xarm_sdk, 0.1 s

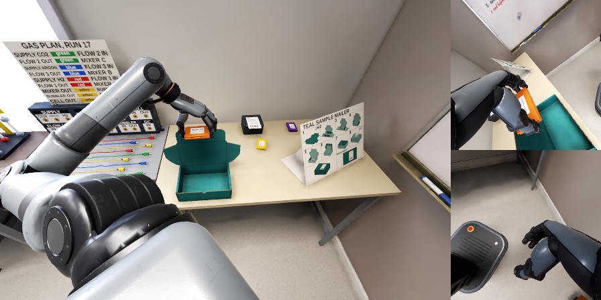R 194 -286 727, -52 22 -83, 85 3 -53, 52, tips 17 12 124, 27 80 125, 6 81 125, -16 81 121. L 320 474 1200, 0 -1 -100, -81 58 0, 80, tips 16 0 124, 28 -97 124, 6 -97 124, -17 -97 121. Base. Head 50 45. Camera 99 63 1577, 46 54 -71, 77 -64 0
right.set_servo_cartesian([194.2, -285.6, 726.5, -147.6, -11.7, 84.6])
right.set_gripper_position(457)
right.move_thumb(16.6, 12.5, 123.6)
right.move_index(26.6, 80.4, 125.0)
right.move_middle(5.6, 80.9, 124.5)
right.move_ring(-15.6, 80.9, 120.9)
left.set_servo_cartesian([319.6, 473.8, 1200.0, -179.9, -0.4, -125.4])
left.set_gripper_position(708)
left.move_thumb(16.4, -0.4, 123.7)
left.move_index(28.2, -96.8, 124.5)
left.move_middle(5.6, -96.9, 124.2)
left.move_ring(-17.1, -96.6, 121.0)
base.move(0.0, 0.0, 0.0)
head.move(50.0, 45.1)

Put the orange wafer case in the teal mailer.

right.set_servo_cartesian([195.7, -285.8, 726.1, -147.4, -11.6, 84.5])
right.set_gripper_position(460)
right.move_thumb(16.6, 12.6, 123.6)
right.move_index(26.4, 80.1, 125.0)
right.move_middle(5.6, 80.5, 124.5)
right.move_ring(-15.4, 80.5, 120.9)
left.set_servo_cartesian([322.1, 473.7, 1199.5, -180.1, -0.5, -125.5])
left.set_gripper_position(579)
left.move_thumb(17.7, -18.4, 124.4)
left.move_index(27.2, -87.0, 125.6)
left.move_middle(5.6, -91.9, 124.3)
left.move_ring(-17.0, -93.5, 121.7)
base.move(-0.8, 0.0, 0.0)
